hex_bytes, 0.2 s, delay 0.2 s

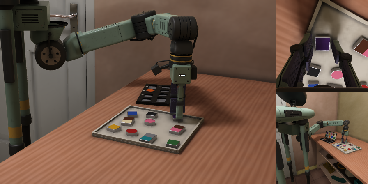R 132 419 1148, 1 100 1, 2 1 -100, 37. Base. Camera 1276, 1 30 95, 100 -2 0

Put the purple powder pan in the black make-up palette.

80180080D800800800B20800800800
